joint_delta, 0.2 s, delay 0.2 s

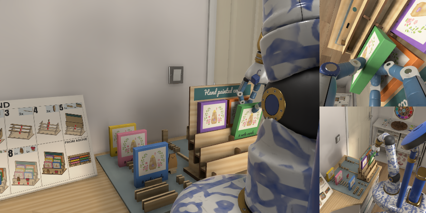R joints 18 16 -35 113 31 47 -71, 394 -295 238, 29 0 -96, 96 0 29, 13, tips 0 -21 146, 5 9 141, -6 9 141. Torso joints 585. Base. Camera -114 326 382, 86 -47 -19, -48 -88 -1

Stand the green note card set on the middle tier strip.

R494517500496504493503487t500525487i488488491m512488491
